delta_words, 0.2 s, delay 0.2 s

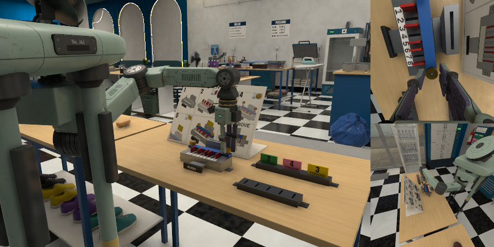R 143 339 942, 0 100 0, 72 0 70, 32. Base. Camera 415, -1 26 97, 100 3 0

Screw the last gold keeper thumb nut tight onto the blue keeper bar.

R down 1 away 1 ccw 1 close 32 B500500500
